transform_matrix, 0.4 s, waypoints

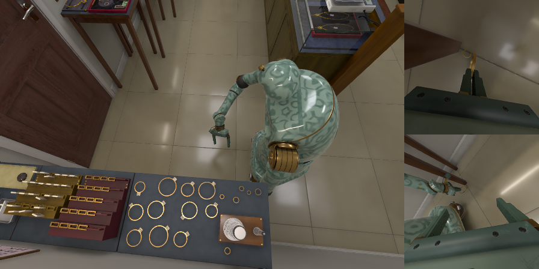R 451 18 382, -21 65 -73, 84 -26 -47, 110. L 244 302 100, 8 10 -99, 27 -96 -8, 5. Base. Camera 469 501 1650, 10 -39 -92, -99 -16 -4
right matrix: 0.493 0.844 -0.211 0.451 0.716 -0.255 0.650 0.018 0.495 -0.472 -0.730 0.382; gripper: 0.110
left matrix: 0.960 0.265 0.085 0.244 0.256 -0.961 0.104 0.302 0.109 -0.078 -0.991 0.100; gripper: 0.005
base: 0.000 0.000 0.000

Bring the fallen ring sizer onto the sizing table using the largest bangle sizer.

left matrix: 0.975 0.209 0.078 0.244 0.200 -0.973 0.113 0.304 0.099 -0.094 -0.991 0.094; gripper: 0.002
